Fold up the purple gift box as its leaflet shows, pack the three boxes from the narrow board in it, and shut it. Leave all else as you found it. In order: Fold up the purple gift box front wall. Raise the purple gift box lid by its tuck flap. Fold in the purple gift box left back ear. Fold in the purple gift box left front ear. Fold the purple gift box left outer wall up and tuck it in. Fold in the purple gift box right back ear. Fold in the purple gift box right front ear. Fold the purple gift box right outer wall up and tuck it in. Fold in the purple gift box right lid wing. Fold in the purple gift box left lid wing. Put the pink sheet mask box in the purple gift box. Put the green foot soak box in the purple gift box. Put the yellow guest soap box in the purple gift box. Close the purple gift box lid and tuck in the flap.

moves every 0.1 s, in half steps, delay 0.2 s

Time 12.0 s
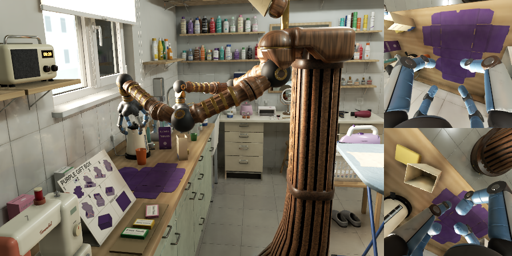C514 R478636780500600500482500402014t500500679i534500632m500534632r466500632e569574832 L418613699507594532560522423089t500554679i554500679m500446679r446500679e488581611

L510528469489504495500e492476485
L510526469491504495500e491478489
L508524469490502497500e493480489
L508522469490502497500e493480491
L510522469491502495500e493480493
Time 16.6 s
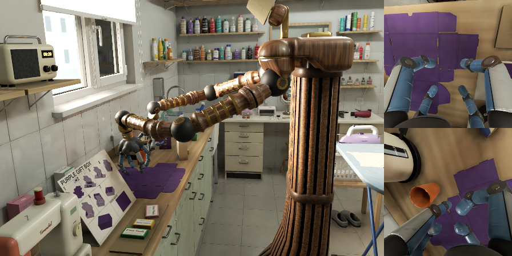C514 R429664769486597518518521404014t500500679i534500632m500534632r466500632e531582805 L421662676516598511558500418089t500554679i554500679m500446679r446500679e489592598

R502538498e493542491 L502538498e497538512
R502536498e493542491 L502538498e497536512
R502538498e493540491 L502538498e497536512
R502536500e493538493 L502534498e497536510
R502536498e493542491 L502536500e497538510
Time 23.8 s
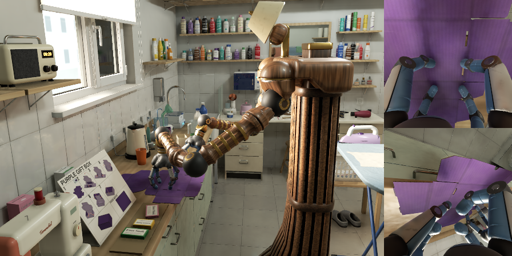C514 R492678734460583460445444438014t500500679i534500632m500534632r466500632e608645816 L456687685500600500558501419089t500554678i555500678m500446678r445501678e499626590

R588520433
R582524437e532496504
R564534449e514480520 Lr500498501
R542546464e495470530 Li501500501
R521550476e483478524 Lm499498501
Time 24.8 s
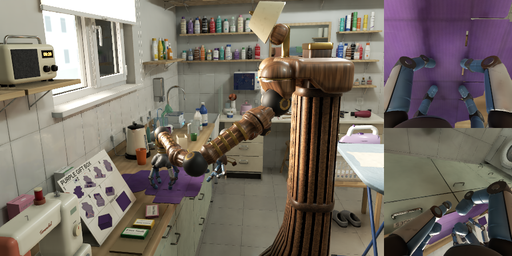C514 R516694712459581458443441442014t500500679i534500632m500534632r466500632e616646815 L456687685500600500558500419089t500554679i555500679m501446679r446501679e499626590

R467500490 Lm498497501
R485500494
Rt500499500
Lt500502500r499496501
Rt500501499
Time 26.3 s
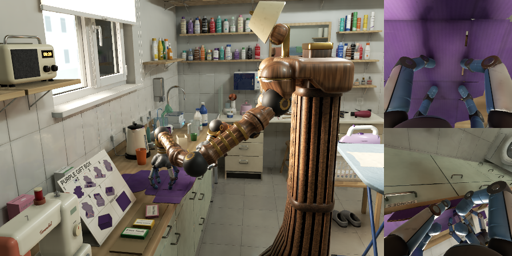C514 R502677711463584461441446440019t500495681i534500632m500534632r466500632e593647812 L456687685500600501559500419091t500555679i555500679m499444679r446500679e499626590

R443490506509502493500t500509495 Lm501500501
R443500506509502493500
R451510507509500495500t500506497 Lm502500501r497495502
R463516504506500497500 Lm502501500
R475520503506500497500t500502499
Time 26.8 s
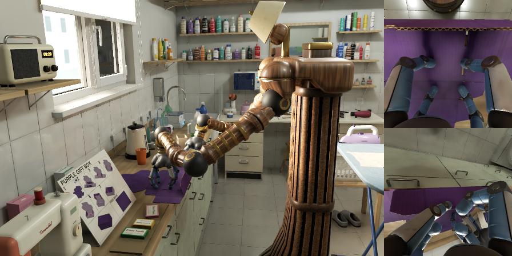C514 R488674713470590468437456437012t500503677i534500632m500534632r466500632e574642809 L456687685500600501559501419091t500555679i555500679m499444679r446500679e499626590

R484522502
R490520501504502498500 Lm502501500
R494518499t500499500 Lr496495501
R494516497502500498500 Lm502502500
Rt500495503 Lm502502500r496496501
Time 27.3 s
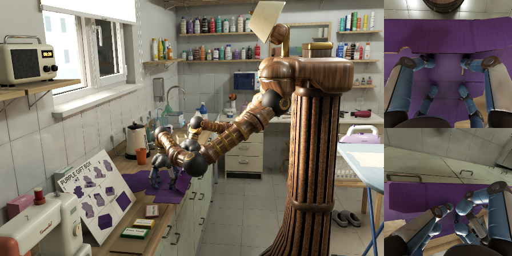C514 R484678714472592472435461435007t500507675i534500632m500534632r466500632e570641808 L456687685500600500559500419091t500555679i555499679m499444679r446500679e499626590

R498506496500500502500t500494504 Li502501501
R505496494498500504500t500492505 Lm503502500
R517488494496500504500t500491506 Li502501501
R531484493493500505500t500489506
R543484493493500507500t500492504 Li502501501m502502500
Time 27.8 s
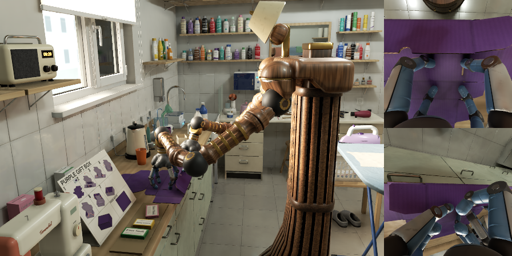C514 R484678714471591471436459435009t500505675i534500632m500534632r466500632e572642809 L456687685500600500559500419091t500555679i555500679m500444679r446500679e499626590

R547490493493500507500t500493503 Lt500501500
R545498493491500507500t500497501 Lm502503500r495496502
R539504492493500505500
R533506494496500504500t500501499
R525508495496500504500t500503499
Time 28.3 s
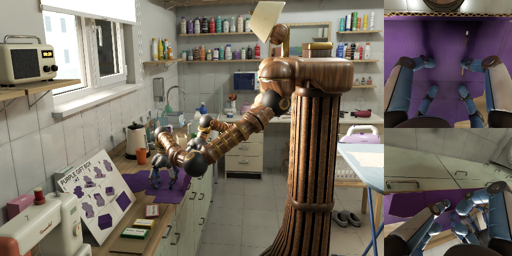C514 R495675712465587465439450439020t500495681i534500632m500534632r466500632e587647810 L456687685500600500559500419091t500555679i555500679m500445679r446500679e499626590

R517508496t500504498 Li502502501
Rt500504498
hold
Lt500500501
hold
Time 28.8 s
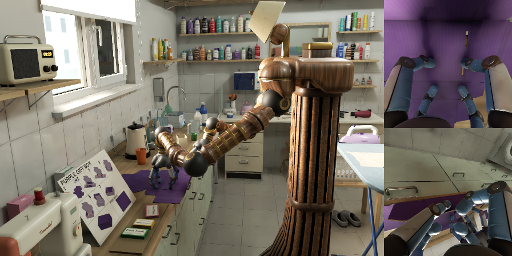C514 R500676711463585463440447440016t500499679i534500632m500534632r466500632e593648811 L456687685500600500559500419090t500555679i555500678m500445679r446500679e499626590

Rt500502500 Li502502502m501502501r494496502
hold
R498500500t500502499
Rt500502499
Rt500499500
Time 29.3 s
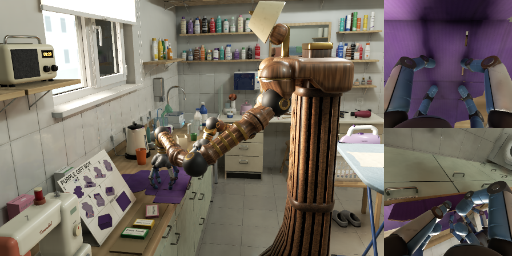C514 R500676711463585463440447440014t500500679i534500632m500534632r466500632e592648811 L456687685500600500559500419090t500555679i555500679m500446679r445500679e499626590

Rt500499500 Lm501501500
hold
R502492502t500501499 L504520496t500499500i502502501
R504458521 L504500496500502500500
R504426539502496500500 L508478499
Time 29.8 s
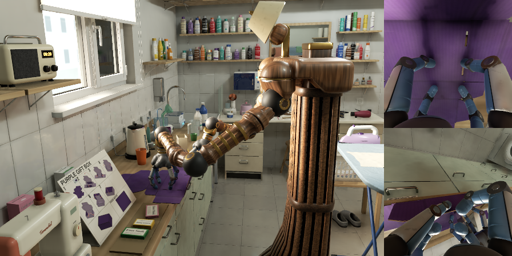C514 R500676711463585463440447440015t500499679i534500632m500534632r466500632e592648811 L456687685500600500559500419090t500555679i555500679m500446679r445500679e499626590

R484432551507478507500 L527476513
R460454552511458513500 L549486526i499499499m499499500r502502499
R439474556514450518500 L563498531r505503499
R428486554514448520500 L563500531r504503499e500506516
R420494551514446520500t500500501 L561502531r503502499e487484513
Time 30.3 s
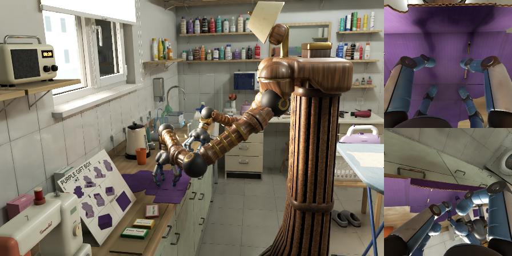C514 R490662726466585460467449420014t500500678i534500632m500534632r466500632e586632823 L466683690500600500558500419089t500554679i555501679m500446679r443499680e499628592

R414498547514450518500 L555502528e483480512
R403504537509470507500 L536510516500500500500e493494509
R390510526504490496500t500499500 L514518504502500502500
R381516517503500492500t500500499 L502522498
R380520515503502492500e400472459 L502520496502500502500
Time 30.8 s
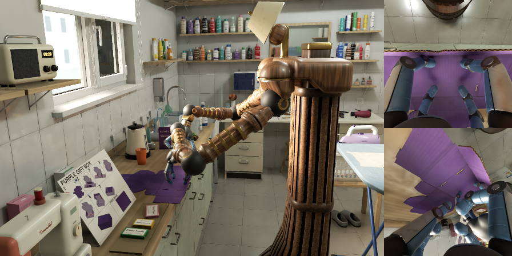C514 R467663737474586457496455411014t500500679i534500632m500534632r466500632e569618826 L476686695498600500558501419089t500554679i555501679m500446679r445500679e498627594

R380520515503502492500e401468453 L502516496
R377520516505504492500e400470442 Lt500501500
R382522515505504492500e403472435 L504514498503500512500i500500501
R386522513505502494500e405470429 L506512497504500523500
R398524509505502494500e414472424 L506512497505500527500t500501501
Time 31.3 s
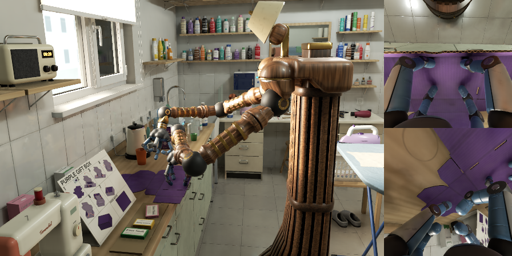C514 R433668742482589459491457410014t500500678i534500632m500534632r466500632e542609813 L476687695496600501558503419089t500554678i555500678m500445679r445500679e499627593

R409528506505504494500e421476417 L506514497505500527500
R419536505506504497500e427482411 L504516496503498527500
R431546502510504499500e439486415 L504516496503498525500t500502501
R442556498512504499500 L502518498504500523500i500500502
R450554496512502501500 L500518498504500521500
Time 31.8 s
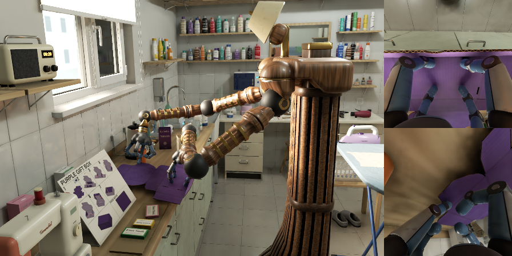C514 R409677744487592462488461409014t500500678i534500632m500534632r466500632e521602791 L477685695476597504556517419089t500554678i555499678m500445679r445500679e500628589

R472534497 L498520498502498514500
Lt500503502i501501502
Lt500504502i501502503
R502502502502502500500
Ri500499499 Lt500505502
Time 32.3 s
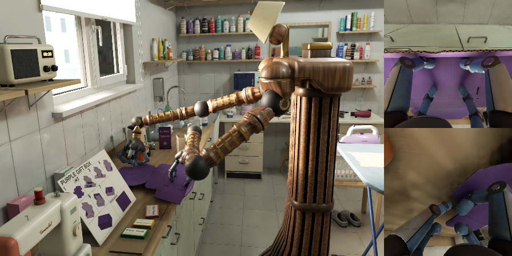C514 R402684744486593467488465407014t500500678i534501632m500534632r466500632e514601779 L478685695470595506554522419088t500553678i554499678m500445679r445500679e501629588

Li501502503
R501500494498500502500 Li502502502
R496502481488498503500 Lt500505502
R492504467475498503500 Li502502502
R491508457471498505500i500500501
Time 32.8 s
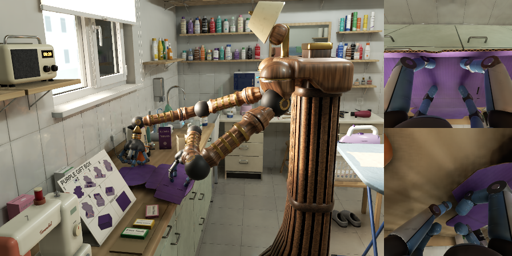C514 R401684742486592464488462408014t500500678i534500631m500534632r466500632e514602778 L478685695471595506554522419089t500554679i554499679m500445679r445500679e501629588

R488504460473498507500 L494522497499498506500t500505502i503502502
R482488478485500506500 L490524499499498494500t500506502i503503502
R480472496495500508500 L488526499496498481500
R492458499501500512500t500501500 L490526499496498481500
R506450501502500514500e529506568 L492524499498500486500i503502502
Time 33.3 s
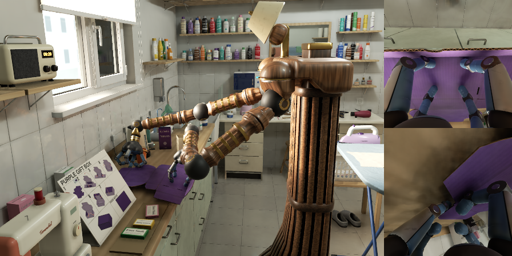C514 R396681734481583448492446416015t500500678i534500632m500534632r466500632e512604772 L477685695483598504557513419089t500554679i554500679m500446679r446500679e500629590

R516444500502500514500 L494524499497500488500
R521432496501500512500 L496524498498500486500i504502502
R531414493499500510500 L496524498496500481500m499499500r499499501e494498515
R543396493499500508500e531478566 L496524498496500479500e492496519
R561386491t500502499e533470568 L498522498497500488500i504501501
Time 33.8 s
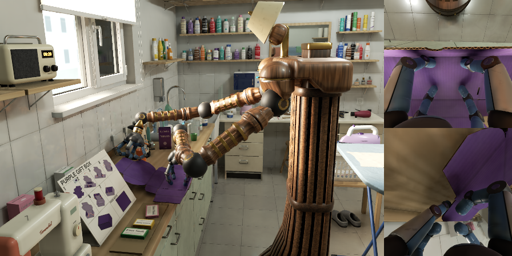C514 R400665734472582450498447415016t500499680i534500632m500534632r466500632e522605792 L476687695500600501559501419089t500555679i554501679m500446679r446500678e498627594

R578382487e535470564 Lt500500499m498498501
R597392483e541476563 Lt500496499i502499500m497498502
R609406482t500503498e546482559 Lt500496499m496498502r497498503
R617426481e548490554 Lt500497499i501499500m496498502
R609444482e543496543 Lr496498503
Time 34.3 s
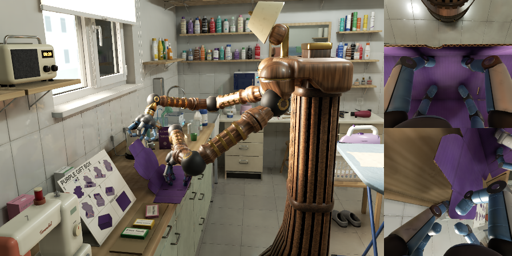C514 R423636730469581450499447415015t500500679i534500632m500534632r466500632e536598812 L475687695503600500559499419090t500556680i556501680m502446678r447501678e498627594

R566470489 Li501499500m495497502
R506498497 Li501498500r496497503
R437530505 Lr496497503
R390556512e440502443 Li500499500
R380576515t500499501e435504432 Lm495497502r495497502
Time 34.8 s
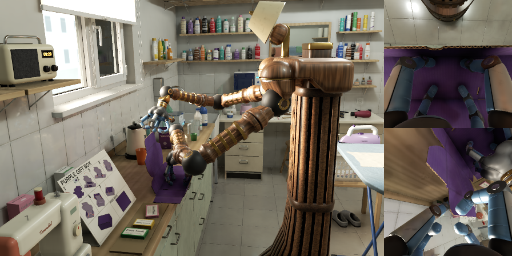C514 R432631729470581450499447415013t500502678i534500632m500534632r466500632e540598816 L476687695502600500558499419089t500555679i556500679m501446678r446500678e498626595

R390588516e442514427 Li499499499
R408600514e450524426 Lr495497503
R428598510e463524435 Lm494496502r494496503
R463560506e478516461 Lm494495502
R490520503 Li500501500r494496503
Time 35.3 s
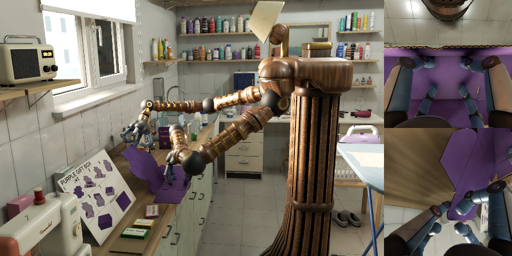C514 R405655733472581448499446416014t500500679i534500632m500534632r466500632e525602797 L476687696501600500558499419088t500555679i555499679m501446678r446501678e498626595

hold
Lr493495503
L499516494m494495502
L484498484500500496500
L469478468504500500500
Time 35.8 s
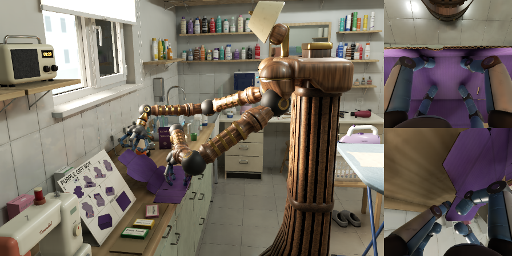C514 R403657734471581449499447415014t500500679i534500632m500534632r466500632e525603797 L476686695502600500558499419090t500555679i555500679m500445679r446500679e498626594

L466466444518496498500m499499501
L471462420530494497500m504503499r503503498
L476470409535494496500r505504497
L478480409535494496500m503503498r504503498e596562416
L478488413537494496500e604568433
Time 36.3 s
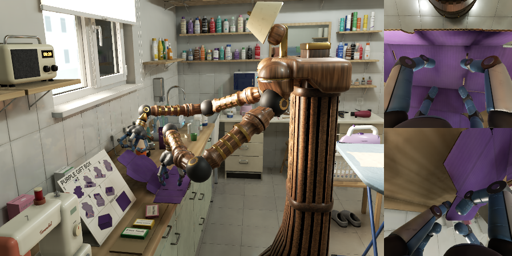C514 R403657733471581449499447415014t500500679i534500632m500534632r466500632e525603797 L467679680502598518561513422091t500555679i555500679m498444680r443499680e508630574

L479494415539492496500r501500500e605556439
L480498413541492496500m501500500
L482500411545492495500
L480502405551492496500
L482508411549492497500
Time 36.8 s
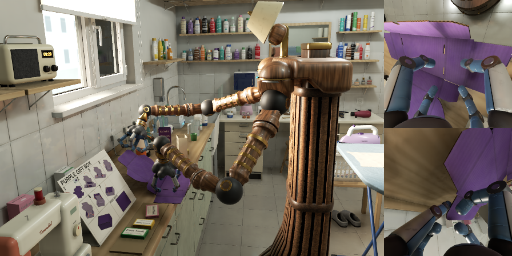C514 R403658733471581449499447415014t500500679i534500632m500534632r466500632e525603797 L461677657503584554567539436089t500555679i555500679m500445679r445500679e538646558

L490516447528494499500
R508490501 L498524486508498499500e512508503
R526460499 L502526504
R551426496 L504522504
R576408488t500499500e532476554 L504518502t500503501
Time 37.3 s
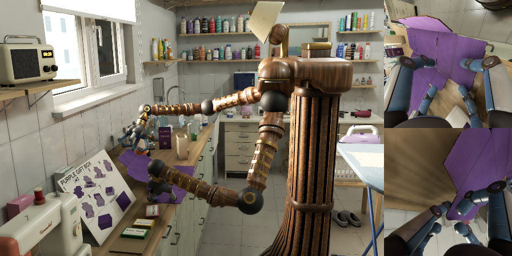C514 R407652733471581450499447415014t500500679i534500632m500534632r466500632e526602799 L458681645502569573570551450086t500551678i555500679m500445679r447498678e552654557

R594408484 Lt500506502r498503501
R608418484 Lr497505501
R621430481499498494500t500501499e548488554 Lt500509503r496506501
R631446478496498481500e541484545 Lt500511503r496507501
R635460479493496469500t500502499e529484531 Lt500512503r495508501
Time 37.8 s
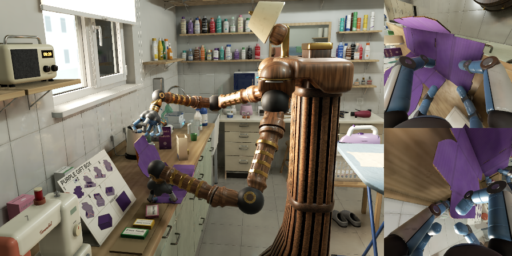C514 R435630728471582450497447415015t500499679i534500632m500534632r466500632e539598816 L458681645502569572570550449084t500549677i555500679m500445679r448496678e552654557

R635478479493496457500t500502499e518492518 Lt500513503r495508501
R635494477493498453500e515502512 Lt500513503r495509501
R631512476493498453500e521518510 Lt500514504r494509502
R629526478493496459500t500501500e531532512 Lt500515504r494510502
R625542480495496475500t500501500e548544517 Lt500516504r493510502
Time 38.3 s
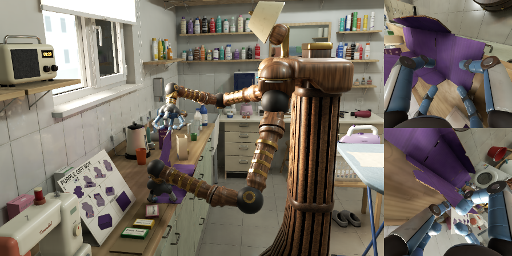C514 R469627723498584445479446418014t500501678i534500632m500534632r466500632e548597823 L458681645502570572570550449085t500550677i555500679m500445679r447497678e551653557

R621556481t500500501e564554519 Lr493510501
R613568482e569560516 Lt500517503r492510501
R599572483e567560510 Lr492510501
R580572485t500504497e560554505 Lt500518503
R562564489t500498501e550542502 Lr491510501
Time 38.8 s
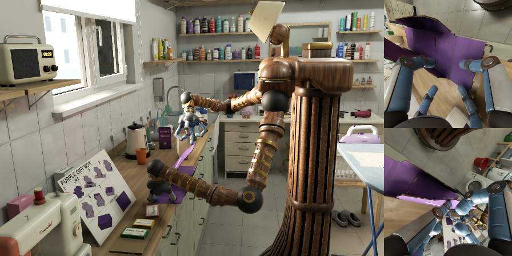C514 R502645717507582443475446420013t500502678i534500632m500534632r466500632e566612828 L458681646502570572570550449087t500552678i555500679m500445679r447499679e551653557

R535538494t500501499 Lt500519504r491510501
Rt500498501 Lr490510501
Rt500495502 Lt500520503
Rt500496501 Lt500520503
Rt500494502 Lr489509501
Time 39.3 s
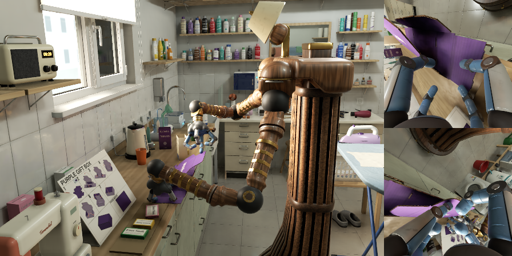C514 R508651716508582443475446419011t500503677i534500632m500534632r466500632e573618828 L458681646502570572570550449087t500552678i555500679m500445679r447500679e551653557

Rt500495502
R492490499t500498501 Lt500520503
R455452505t500498501 Lr488509501
R414416513t500498501
R386408515e407426486 Lr488509502
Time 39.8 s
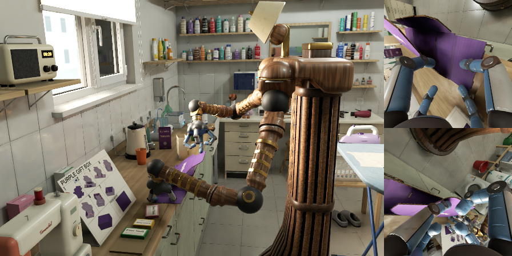C514 R504647717508582443475446419015t500499678i534500632m500534632r466500632e569615828 L458681646502570572569551449087t500552678i555500679m500445679r447501678e551653557

R373416516t500498502e406426477 Lt500521503
R367434517t500502500e409436466 Lr487508502
R365452517t500501500e416446458
R365472517t500502499e419454451
R369486518e425460447 Lr486508502
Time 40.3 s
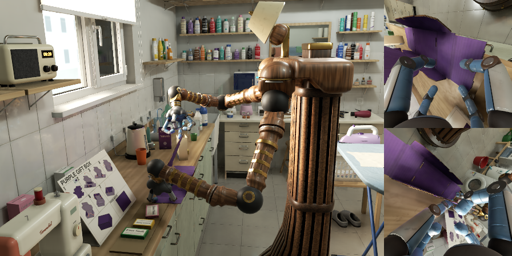C514 R470627723509582443475447419015t500499679i534500632m500534632r466500632e545597821 L458681646502570572570550449088t500553678i555500679m500445679r447501678e551653557

R377502518
R388512516 Lr486507502
R400524513e444482441 Lr485507502
R410528512e450482442
R422530511e456488443 Lr485507503
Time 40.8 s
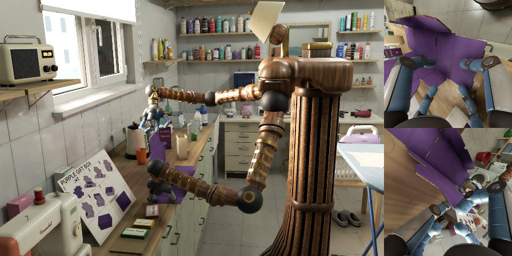C514 R438628728510581443475446419015t500499679i534500632m500534632r466500632e527589805 L458681646502570572570551449088t500553678i555500679m500445679r447501678e551653557

R440530515e467490454 Lr484507503
R471520545504502504500
R502506571503502506500 Lr484506502
R528496574503502508500 Lr483506502
R546490553505500509500
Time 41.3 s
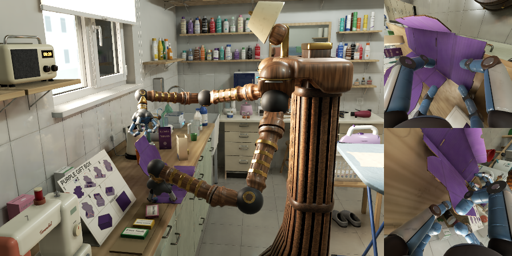C514 R426634740507582444476447419015t500499679i534500632m500534632r466500632e522587800 L458680646502569572570551449088t500553678i555500679m500445679r447501679e552653557

R568480526509500509500e553504564
R586472504513498508500e561494567 Lr482506502
R599468493515498508500e561492563
R606472486515498508500e558492555 Lr482505502
R597488475518510502500
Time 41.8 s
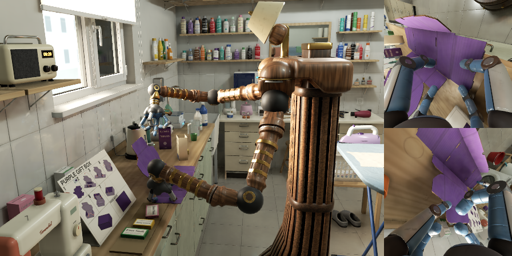C514 R445629744500588452480453414015t500499679i534500632m500534632r466500632e539588818 L458680646502570572569551449088t500553678i555500679m500445679r447501679e551653557

R580510465519526494500 Lr481505502
R564532453520540486500
R550548445522548484500e485484492
R545554441522550484500e468484478
R545556443522552484500e459488469 Lt500520502r480504502
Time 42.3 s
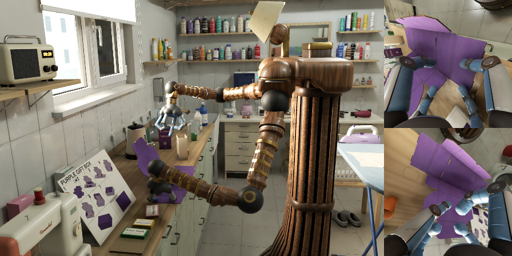C514 R465634735494595470454471416015t500499679i534500632m500534632r466500632e545586824 L458680646502570572569551449088t500553678i555500679m500445679r447501679e551653557

R545556443522552484500
R544554447522552484500
R530536463515534490500 Lt500520503
R512512485506512497500 Lr479504502
hold
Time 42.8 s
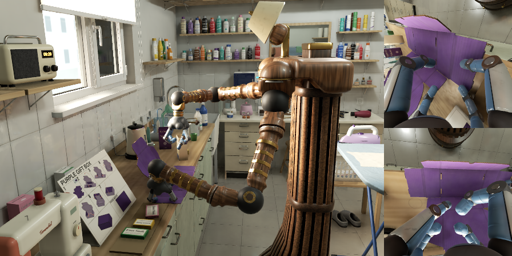C514 R476648722498600491419493441015t500499679i534500632m500534632r466500632e535585815 L458681646501569572570551449088t500553677i555500679m500445679r447501679e552653557

hold
Lr478504502
R500500498t500489504i502500509m500503509r497500509
Rt500456512i518500532m500519532r482500532 Lr478503502
Rt500420508i549500545m500550545r451500545
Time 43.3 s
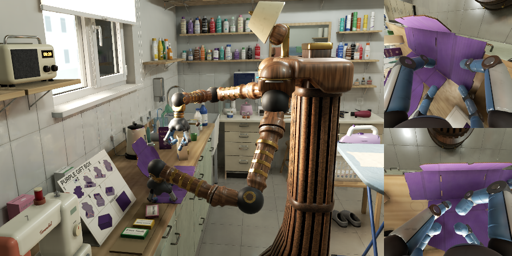C514 R477648722498600491419493442018t500497680i535500635m500534634r465500634e534584815 L458681646501570572569551449088t500553677i555500679m500445679r447501679e552653557

Rt500411495i562501534m500562534r439500534 Lr477503502
Rt500441490i554501513m500554513r446500513 Lt500519504
Rt500469490r471500501
Ri513500499m500513499r487500499
Ri505500499m500504499 Lr477504502
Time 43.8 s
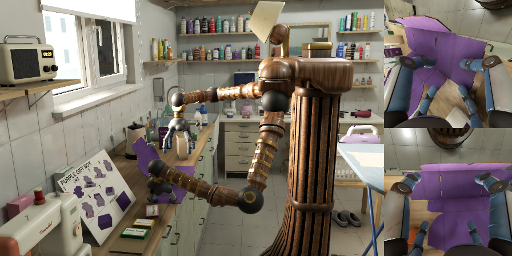C514 R477648722498600491419493442191t500395681i605500680m500605680r395500679e534584815 L458681646501570572570551449088t500553678i555500679m500445679r446500679e552653557

hold
hold
R499514490502500498500t500503500i499500500m500499500r501500500
R496526479504500498500t500511500i493500500m500494500r507500500
R495532473506500499500t500512500i488500500m500488500r512500500 Lr477504502
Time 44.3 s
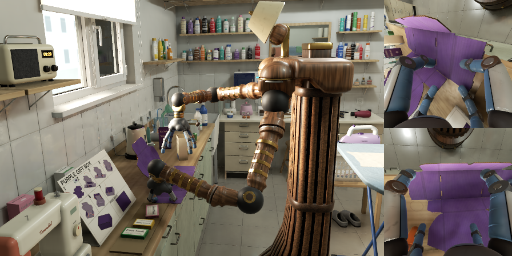C514 R476649721499600492419494442195t500391679i610500679m500609679r391500679e533585814 L458681646502570572569551449088t500553678i555500679m500445679r446500679e551653557

R495532475506500499500t500510500i489500500m500489500r511500500e475504471
R495532475506498501500t500506500i489500500m500489500r510500500 Lr476504502
R495530475506498501500t500505500i489500500m500489500r510500500 L504514502
R496532477506500501500t500504500i489500500m500489500r510500500 L504490502
R496532481506500501500t500506500i490500500m500491500r510500500 L502466502498498498500t500507502i498500500m500502500r491502502
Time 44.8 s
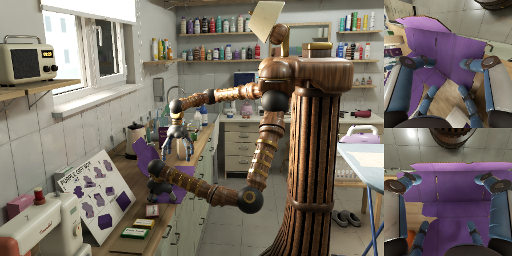C514 R474659714500600498419499441163t500407679i590500679m500590679r410500679e527587806 L458680646502570572570551449090t500555679i555500679m500445679r442500679e551653557

R499534488t500507500i496500500m500496500r504500500 L497472508483482492500t500495499i496500500m500504500r506500499
R503534494t500508500i497500500m500497500r504500500 L496486516465466486500t500485498i496500500m500504500r511498498
R506536501t500503500i490500500m500489500r510500500e501516494 L496496520458460483500t500492498i496500500m500504500r512498498
R504538502t500498500i499500500m500499500r501500500e502518496 L494500519456460481500t500494499r506499499
R502540502t500501500r499500500e502518496 L492502519454460481500r505500500
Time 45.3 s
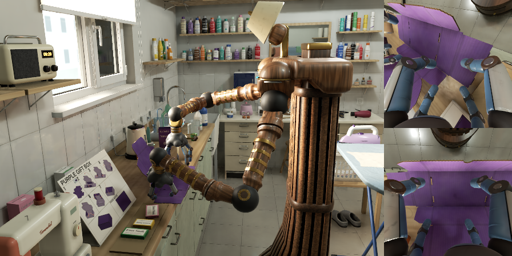C514 R474668712500600500419500441145t500416679i581500679m500581679r419500679e525591802 L456676647496584555584533456084t500553679i551500678m500449679r443500679e544648555

R502540500 L488504519454460481500t500497500r505500500
R502538502t500503500 L484506516458460483500r505500500
R502538502 L482510516461464486500t500492498i487500497m500513497r512500497e412456547
R504538500 L478518518477480491500t500500501i500500501m500500501r501500500
R504536500 L473522523t500502501i502500501m500497501
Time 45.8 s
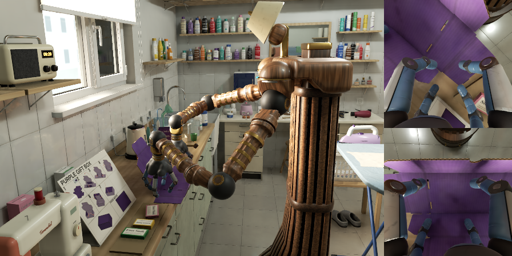C514 R474679712500600500419500441145t500417679i582500679m500582679r418500679e526596802 L452679650499599516599504483074t500547678i547500678m500453678r452500678e520636564

R504520500 L484518536500500502500
R502506500 L499508546
R502510500 L506502535502500502500
R502520500 Li501500500
R502526500
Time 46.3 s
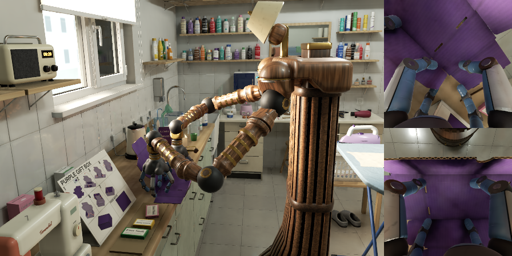C514 R474685712500600500419500441145t500417679i582500679m500582679r418500679e527600801 L449683659499599513599503486079t500549679i549500679m500451679r451500679e514635571

R502524500
R504520500
R504520502m501500500r500501500
hold
hold
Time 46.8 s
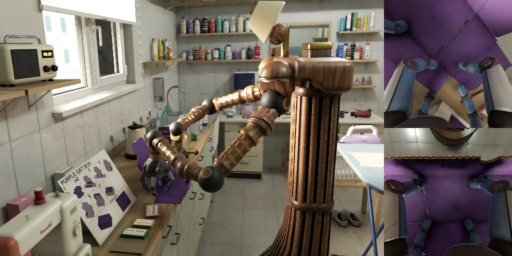C514 R474687712499600500419499441145t500418679i582500678m499582679r418500678e527602801 L449683659499599513599503486079t500549679i549500679m500451679r451500679e514636571

Rm501500500
Ri500501501
Rr500501501 L500498502
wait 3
L516494500509500511500
Ri500501502r500501502 L530490499516500520500e558534464
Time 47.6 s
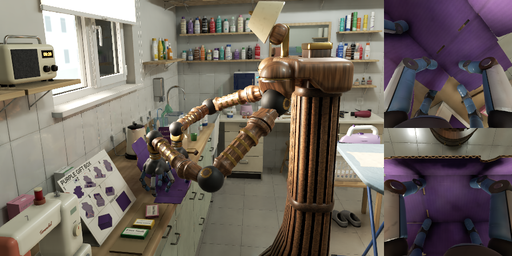C514 R474687712500600500419499441145t500417679i582500678m500582679r418500678e527602801 L449683659499599513599503486079t500549679i549500679m500451679r451500679e514636572

R504520500 L530488497514504522500
Ri499502502 L523492494510510517500
L517496492509514511500
Ri500502501 L519496488507520507500
L532498483507528509500m500502499
